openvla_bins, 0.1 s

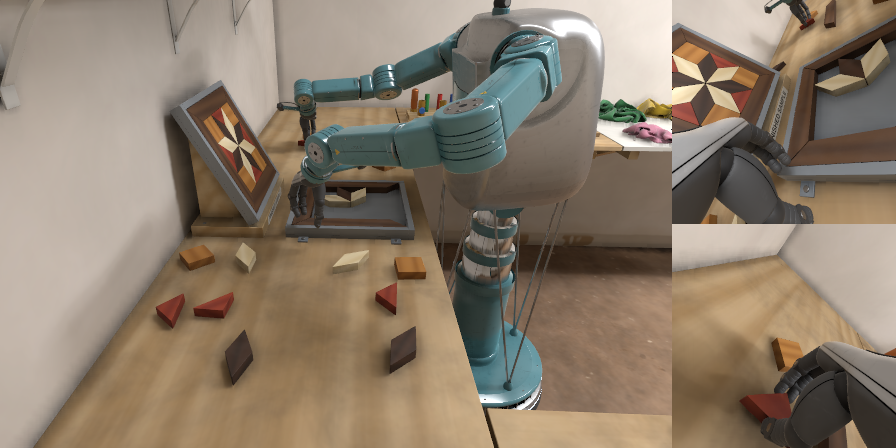R -105 -319 1653, 0 88 47, 17 -46 87, 29, tips 15 26 124, 21 69 125, 4 71 125. L -61 -19 997, 1 88 47, 57 38 -72, 52, tips 15 -13 125, 21 -80 125, 4 -81 126. Base. Camera 519, 0 -88 -47

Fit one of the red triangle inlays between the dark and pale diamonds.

128 122 121 128 123 126 38 128 128 128 128 128 128 128 128 128 123 138 109 129 112 118 139 128 128 128 128 128 128 128 128 128 128 128 128
